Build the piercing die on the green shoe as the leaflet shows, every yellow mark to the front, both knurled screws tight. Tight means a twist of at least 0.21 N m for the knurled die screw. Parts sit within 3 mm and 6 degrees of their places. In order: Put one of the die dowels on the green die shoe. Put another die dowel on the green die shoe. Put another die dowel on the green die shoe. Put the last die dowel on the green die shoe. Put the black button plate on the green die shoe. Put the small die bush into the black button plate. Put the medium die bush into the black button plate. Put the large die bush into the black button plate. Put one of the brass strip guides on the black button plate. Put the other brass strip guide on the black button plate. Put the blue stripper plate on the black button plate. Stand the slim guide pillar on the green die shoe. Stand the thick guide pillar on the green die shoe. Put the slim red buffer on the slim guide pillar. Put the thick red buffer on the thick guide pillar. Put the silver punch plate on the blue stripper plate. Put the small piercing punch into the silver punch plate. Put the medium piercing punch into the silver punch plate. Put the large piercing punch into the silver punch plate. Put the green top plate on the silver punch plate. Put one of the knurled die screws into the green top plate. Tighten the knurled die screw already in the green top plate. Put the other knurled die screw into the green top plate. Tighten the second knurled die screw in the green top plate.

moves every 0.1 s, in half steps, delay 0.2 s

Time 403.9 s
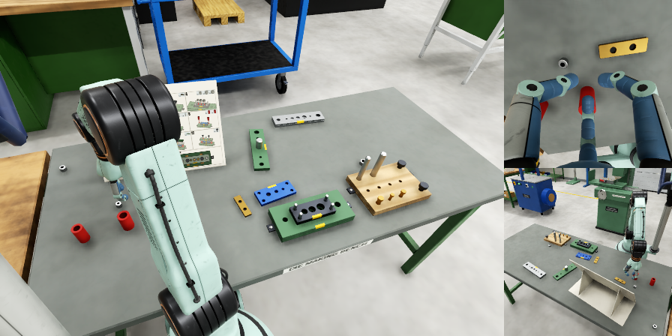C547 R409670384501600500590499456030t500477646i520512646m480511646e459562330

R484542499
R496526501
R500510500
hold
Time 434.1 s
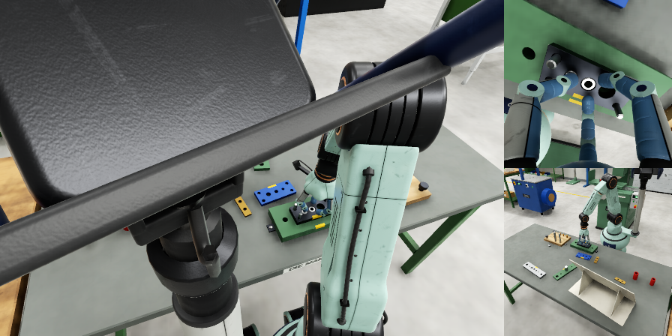C547 R551677377497600502597502525030t500477647i520512647m480512646e538549320

R500482500
R501466506t500497500i503501500m497501501
R504456522500498498500m499500500
R509458541500494498500m500500499
R514474563500490500500m501500500
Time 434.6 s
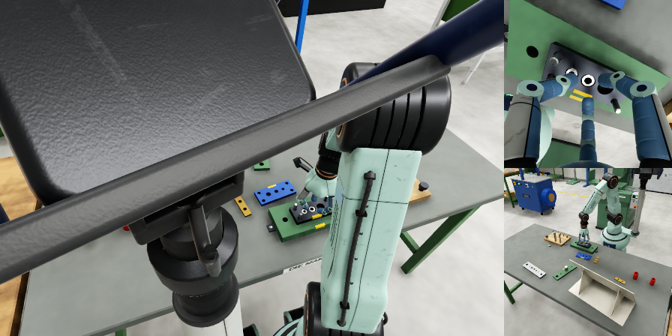C547 R551673377497600503597502525033t500476647i520512647m477513647e538548318

R519490580498488500500m501500500
R528496595500484498500
R537498601500482498500
R546500598500482498500
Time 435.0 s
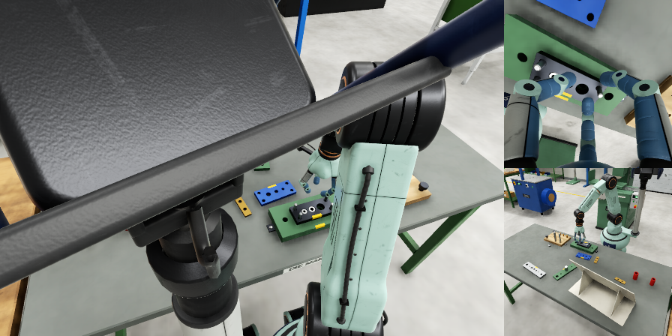C547 R554667390498600502595502532036t500474647i523513647m477513647e539550323

R556500594502482498500
R565502587502480498500
R574504581502480498500
R581506572502482498500
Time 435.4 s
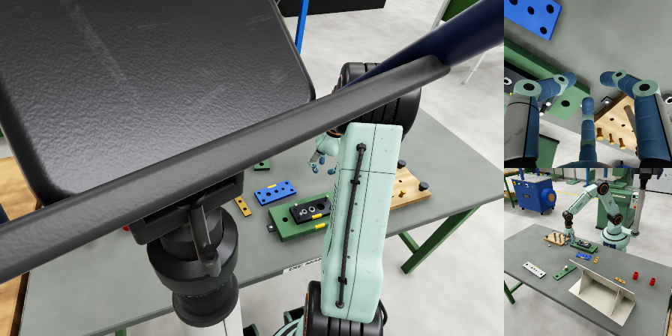C547 R564667411499600501590501544036t500474647i523513647m477513647e545559340

R589506563502482498500
R596508553500482498500
R598508545500482498500
R595510537502484498500
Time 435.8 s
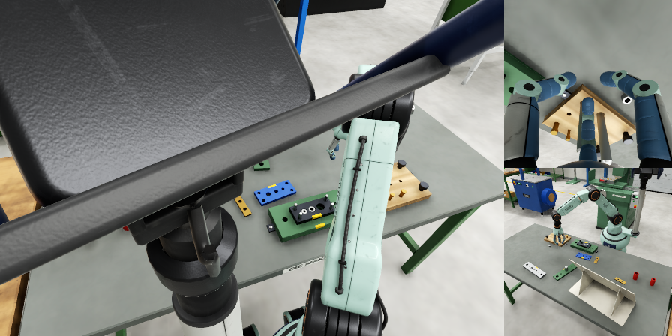C547 R582668427500600500582500557036t500474647i523513647m478513647e554570353

R590512528502486498500
R574524518502488498500
R553538514500492500500
R530544507500496500500
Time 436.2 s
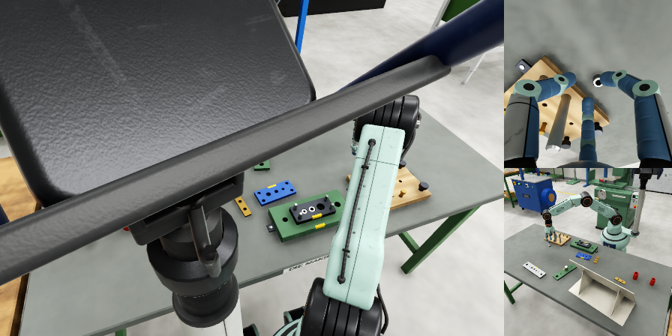C547 R603670436500600500574500567036t500474647i523513647m478513647e566583361

R513542504
R502524502
hold
hold
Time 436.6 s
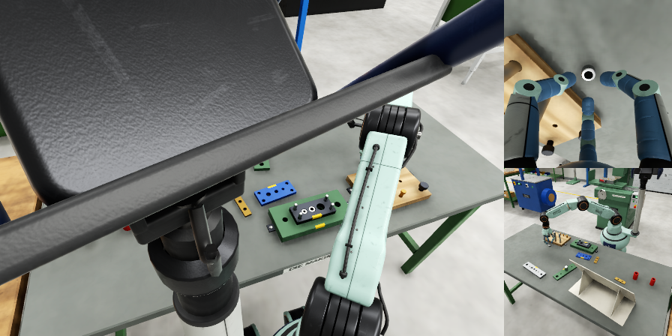C547 R611678438500600499572501570036t500474647i523513647m478513647e572592364

hold
R500516500
R500532500t500501500i499499500
R500538500t500504499i495497498m505497498
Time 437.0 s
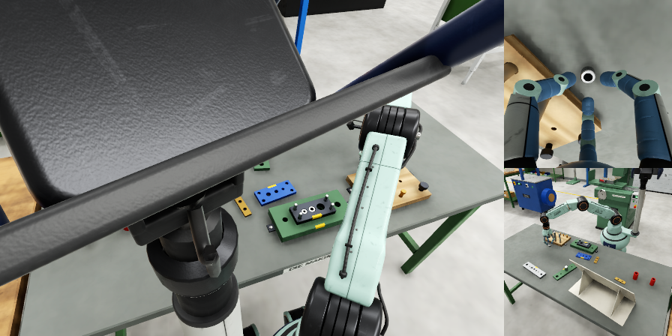C547 R611680438500600500572500570036t500474647i523513647m478513647e571592364

R500532500t500503500i497498500m503498500
R500520500t500504499i495497498m505497498
Rt500499501i501501501m499501501
Rt500504499i496498499m504498499
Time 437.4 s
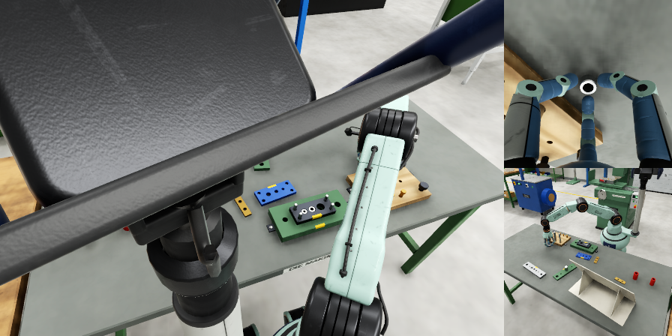C547 R611687438500600500572500570029t500477646i520511646m481511646e572595366

Rt500504500i498499501m502499501
Ri497498501m503498501
Rt500503501i497499501m503498501
Rt500504500i496498500m504498500
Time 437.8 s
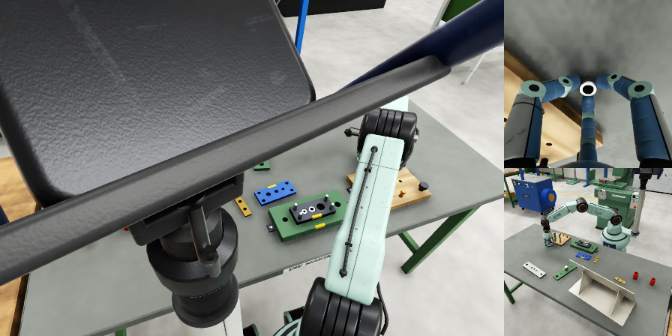C547 R611688438500600500572500570023t500481646i517510646m483510646e572595366

Rt500499500i499499499m501499499
Rt500504498i494496497m506496497
Rt500508496i489493494m511494494
Rt500511495i486492493m514492493
hold
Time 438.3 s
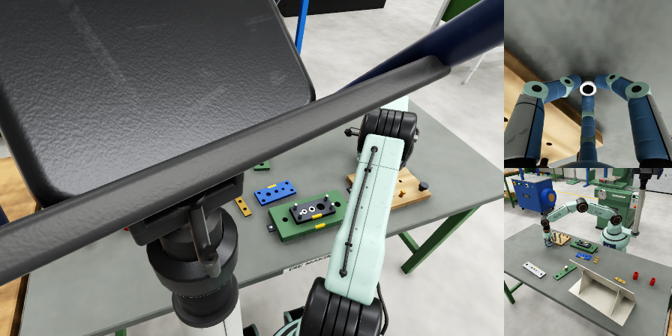C547 R611687438500600500572500570021t500481647i516509647m484509647e572595366

hold
R498484500
R498466498
R493440495502498500500
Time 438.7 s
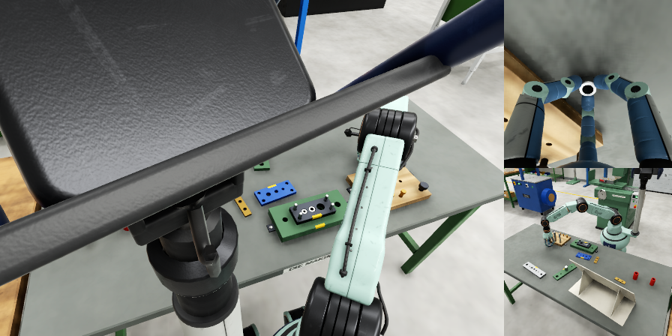C547 R611688438500600500572500570018t500483646i515508646m485508646e572595366

R484418488500494500500
R460410476500488500500
R437422464500484500500
R417446453500480500500
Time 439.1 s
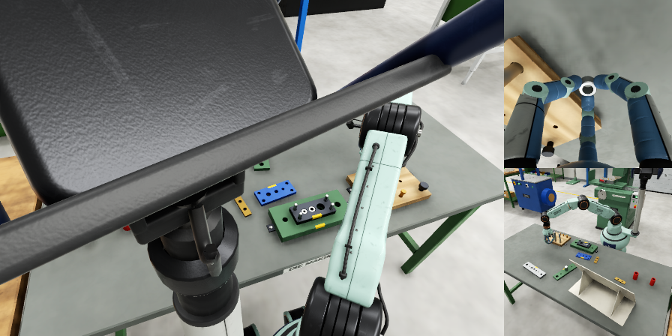C547 R609675437500600501570499571018t500483646i515508646m485508646e570588362

R408474442498476500500
R406492434498472500500
R410498430498472500500
R416502422498474500500
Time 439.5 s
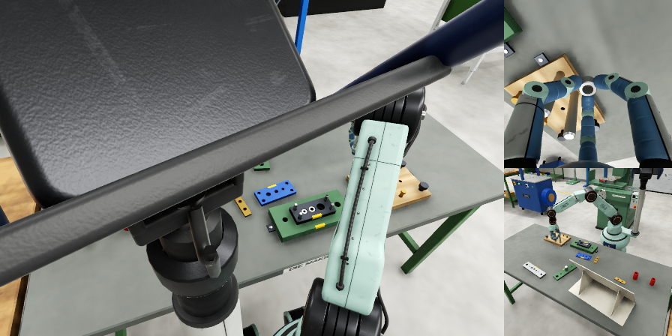C547 R592663427501600501559499581018t500483646i515508646m485508646e558570352

R425504415498474500500
R436504407498472500500
R443504400498472502500
R451504400498474502500
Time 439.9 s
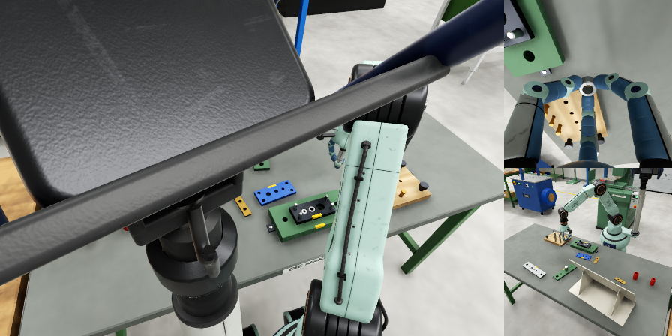C547 R576664412501600501543498590018t500483646i515508646m485508646e547558338

R456508404498476500500
R463518419498480500500
R474530441498484500500
R486538466
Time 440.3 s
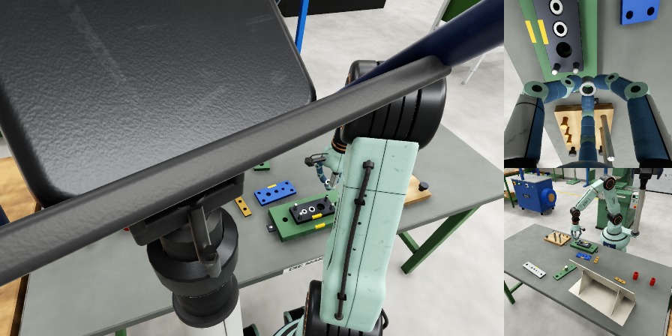C547 R562665388500600501521499598018t500483646i515508646m485508646e540549322

R494540487
R497526496
R500510500500498500500
hold
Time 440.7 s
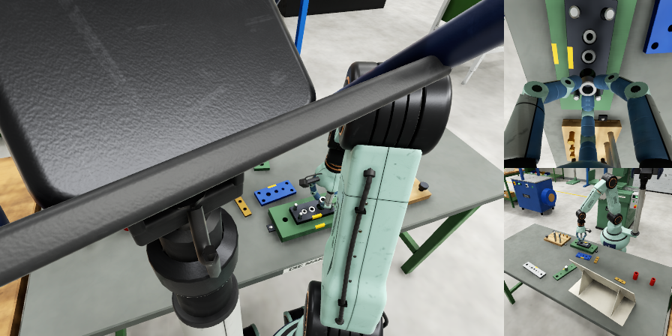C547 R558673379500600501514499599018t500483646i515508646m486508646e539548320

hold
R500506502498500502500
R500512502496500503500
R502514502m512492493
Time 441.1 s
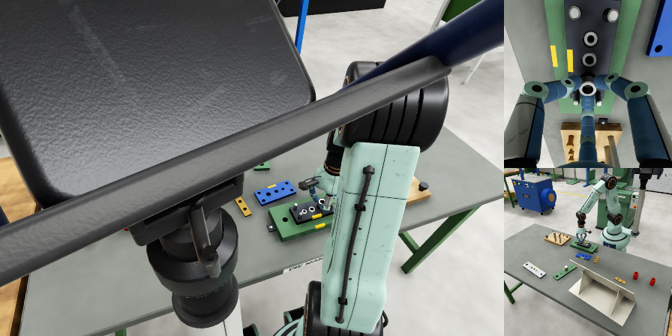C547 R558674379500600501513499599018t500483646i515508646m486508646e540549321

R502514500
R500510498
hold
hold
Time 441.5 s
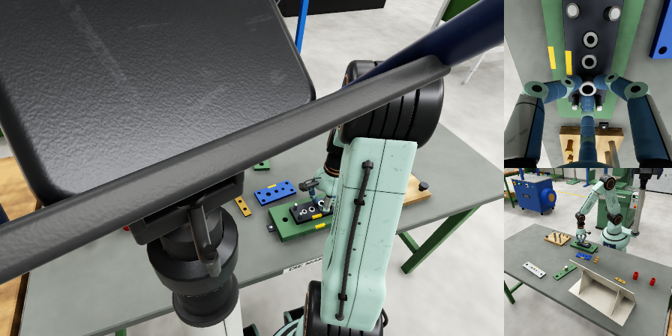C547 R559676379499600499513501599018t500483646i515508646m485508646e540550324

hold
Rt500505498i493496497m506496497
Rt500499500i499500500m501500500
Rt500498500i502501500m498501500
Rt500496500i504502500m497502500
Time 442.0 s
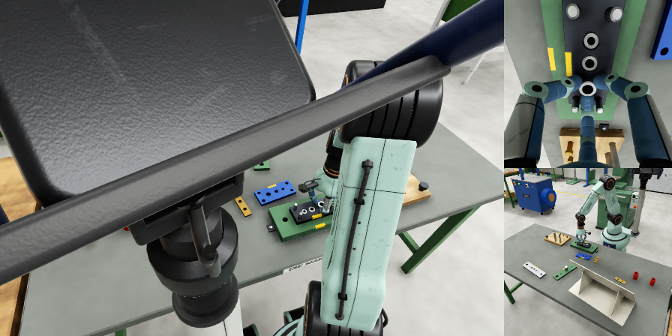C547 R558677379499600499513501599018t500482646i515508646m485508646e540550324

Rt500495500i506503500m495503500
Rt500495500i505503500m495503500
Rt500497500
Rt500499500
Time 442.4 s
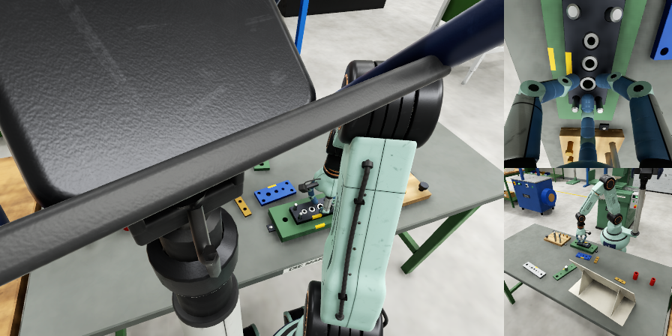C547 R558677379499600499513501599026t500478646i518510646m482510646e540550324

Ri500501500
hold
R500490500
R500470500
R500458500
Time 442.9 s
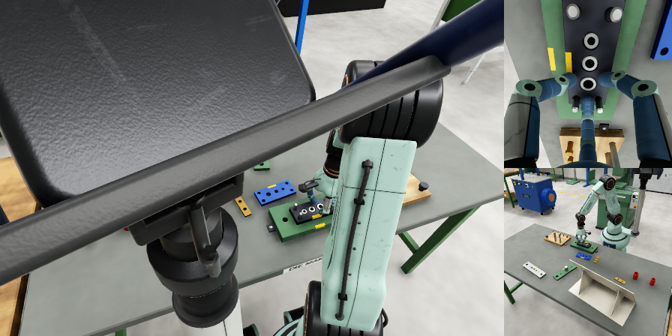C547 R558677379499600499513501599033t500475646i521512647m479512646e540550324

R500454500
R500466500
R500484500
hold
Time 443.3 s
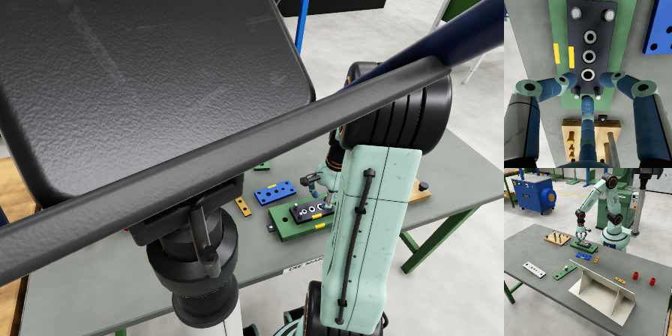C547 R558669379499600499513501599033t500475646i521512647m479512646e539548318

hold
hold
Rt500492503i507504503m493504503
Rt500477505i523513505m477514505
Rt500459504i538522503m461523503
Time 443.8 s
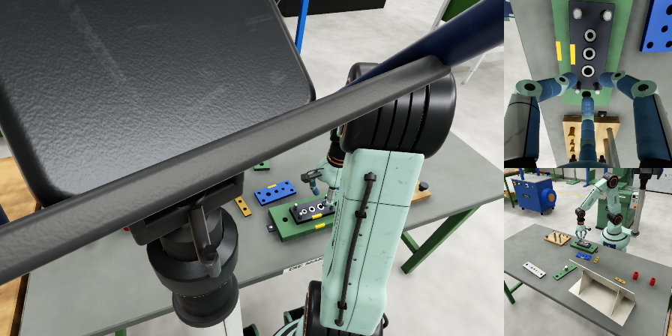C547 R558667379499600499513501599033t500475646i521512647m479512646e539547317

Rt500454498i542524497m459524498
Ri530517495m471517495
Rt500481495
Rt500491497
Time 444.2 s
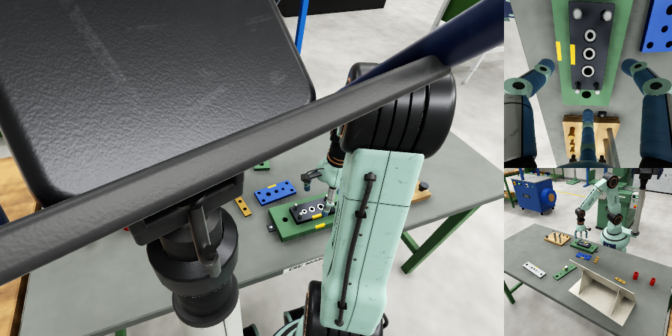C547 R558667379499600499513501599112t500436651i555532651m444532651e539547317

hold
Rt500499499
Rt500507501i495497500m504497500
R500494500t500514501i490494500m510494500
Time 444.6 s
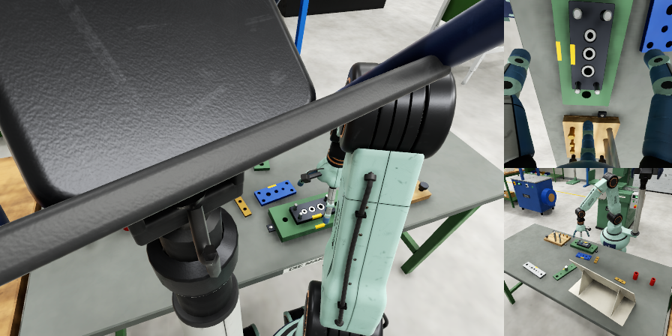C547 R558667379499600499513501599142t500417646i571541647m430541647e539547317

R500488500t500513500
R498484500500502502500t500509499i492495499m509495499
R494480501t500506499i492495499m509495499
R488476502500506500500t500505500i491495500m509495500
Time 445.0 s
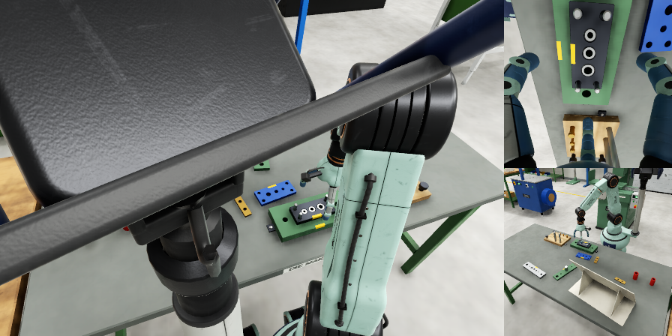C547 R558666379499600499513501599126t500429647i562536647m438535647e539547316

R484478501500508500500t500505500i490495500m510494500
R480488501498510500500t500506500i490494500m511494500
R476494504500510500500t500508500i490494500m510494500
R472500504500512500500t500508500i490494500m510494499
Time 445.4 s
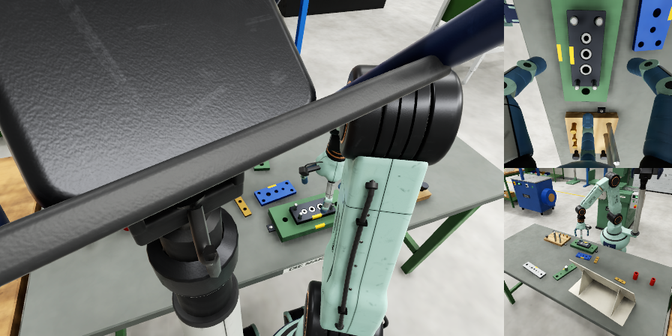C547 R556661379498600499517501598106t500436647i552530647m449529647e538546313

R470502503500514500500t500508500i490494496m510494495
R466506503500514500500t500508500i490494492m510494491
R462506504500516500500t500509500i489494488m510494488
R460506504500518502500t500511496i496498494m504498494
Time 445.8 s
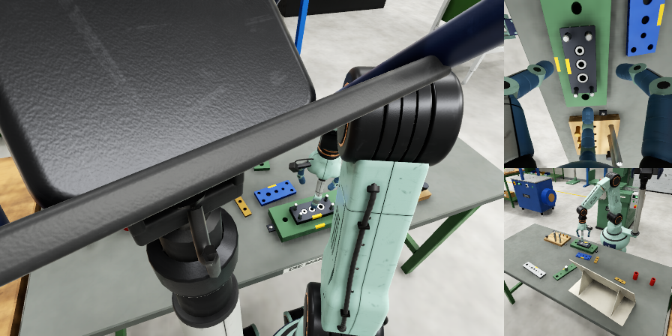C547 R550661380499600499527501596080t500446647i539523646m462522645e537546312

R460506504500518502500t500512492i496498494m503498495
R458506505500518500500t500512490
R458506505500518500500t500509494i497499498m503499498
R460506504500518502500t500504500i495497497m506497497
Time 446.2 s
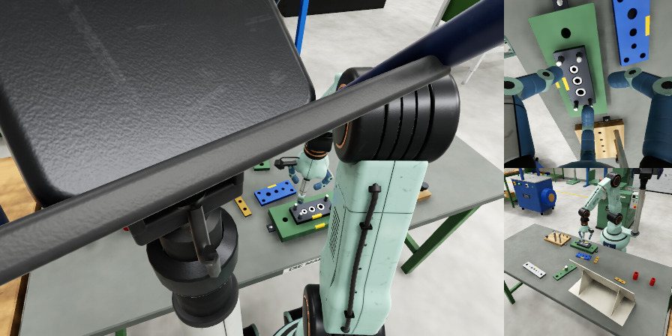C547 R542662381499600499539501592057t500459643i530517636m470517635e536546313

R460506504500518502500t500499500i500500499m500500499
R458506505500518500500t500501496i501500500m499500500
R458506505500518500500t500500496
R458506505500518502500t500501498m499501501
